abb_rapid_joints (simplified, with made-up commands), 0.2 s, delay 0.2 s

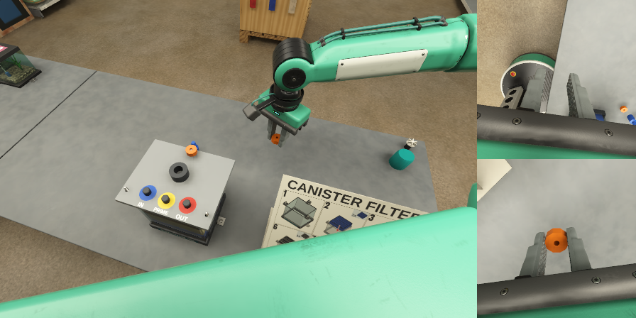R joints 100 47 -105 123 91 -80 -49, 468 -182 184, 0 -1 -100, 83 56 -1, 25. L joints 112 92 -93 118 -81 107 -90, 401 503 317, -1 1 -100, 88 -48 -1, 28. Torso joints 655. Base. Camera 124 -12 634, 55 -11 -83, -19 -98 0
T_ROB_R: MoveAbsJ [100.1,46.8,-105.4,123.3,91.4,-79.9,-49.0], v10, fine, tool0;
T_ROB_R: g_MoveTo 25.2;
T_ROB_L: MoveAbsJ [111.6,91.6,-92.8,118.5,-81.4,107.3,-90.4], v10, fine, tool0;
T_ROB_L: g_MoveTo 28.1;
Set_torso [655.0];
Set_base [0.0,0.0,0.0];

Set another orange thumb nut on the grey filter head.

T_ROB_R: MoveAbsJ [100.6,30.5,-100.4,121.6,95.3,-81.2,-74.5], v400, fine, tool0;
T_ROB_R: g_MoveTo 19.2;
T_ROB_L: MoveAbsJ [111.6,91.7,-92.9,118.6,-81.5,107.2,-90.4], v10, fine, tool0;
Set_torso [656.2];
